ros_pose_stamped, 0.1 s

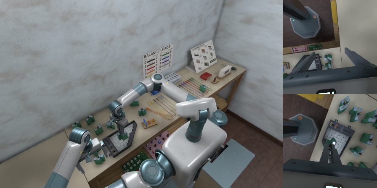R 482 175 163, 0 0 -100, 97 26 0, 11. L 343 421 256, 0 0 -100, 0 100 0, 128. Base. Camera -139 413 1093, 61 -43 -66, -60 -80 -5
right_pose: {position: {x: 0.4822, y: 0.1749, z: 0.1634}, orientation: {x: -0.609, y: -0.793, z: 0.000, w: 0.000}}
right_gripper: {position: 0.0108}
left_pose: {position: {x: 0.3433, y: 0.4209, z: 0.2560}, orientation: {x: 0.000, y: -1.000, z: 0.000, w: 0.001}}
left_gripper: {position: 0.1280}
base: {forward: 0.0000, left: 0.0000, turn_left: 0.000}

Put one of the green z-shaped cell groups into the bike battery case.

right_pose: {position: {x: 0.4814, y: 0.1747, z: 0.1584}, orientation: {x: -0.609, y: -0.793, z: 0.000, w: 0.000}}
right_gripper: {position: 0.0000}
left_pose: {position: {x: 0.3432, y: 0.4209, z: 0.2560}, orientation: {x: 0.000, y: -1.000, z: 0.000, w: 0.001}}
base: {forward: 0.0000, left: -0.0001, turn_left: 0.000}
